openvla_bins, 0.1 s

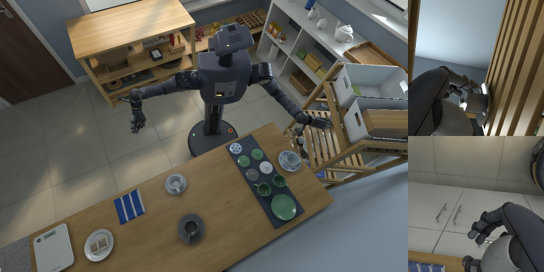R -430 -31 1189, -13 98 -13, 3 14 99, 24, tips 15 27 124, 23 67 125, 6 66 125, -10 40 66, -22 39 60. L 792 -72 1337, 49 -4 87, -84 -30 45, 90, tips 16 6 124, 21 -97 127, 4 -100 126, -12 -100 121, -28 -100 105. Base. Camera 1201, 1 -45 -89

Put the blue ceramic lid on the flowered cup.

128 128 128 128 128 128 65 128 128 128 128 128 128 128 128 128 128 128 128 128 128 128 112 130 122 128 128 128 237 128 128 128 128 128 128 128 128 128 128 128 128 128 128 128 128 128 128
